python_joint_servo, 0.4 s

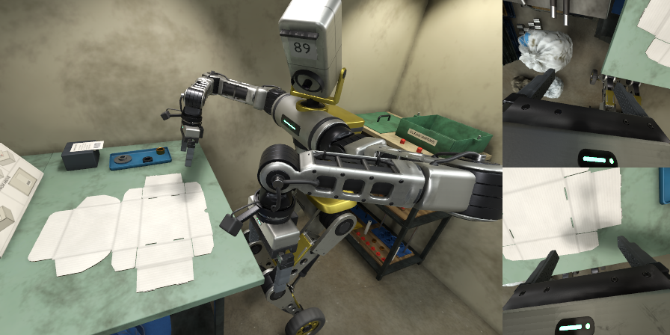R joints 97 48 -89 117 87 -88 71, 425 -164 143, 20 2 -98, -3 -100 -3, 110. L joints -16 109 24 113 110 -89 30, 357 375 190, 0 0 -100, 0 -100 0, 110. Torso joints 346. Base. Camera 530 660 599, -35 -78 -52, -93 37 7
right.servo_j([1.700, 0.838, -1.558, 2.039, 1.516, -1.532, 1.236])
right.gripper.move(0.110)
left.servo_j([-0.279, 1.905, 0.420, 1.972, 1.914, -1.556, 0.516])
left.gripper.move(0.110)
torso.move(0.346)
base.move(0.000, 0.000, 0.000)

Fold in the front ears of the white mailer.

right.servo_j([1.684, 0.844, -1.542, 2.040, 1.553, -1.597, 1.275])
left.servo_j([-0.278, 1.906, 0.421, 1.971, 1.916, -1.559, 0.516])
torso.move(0.345)
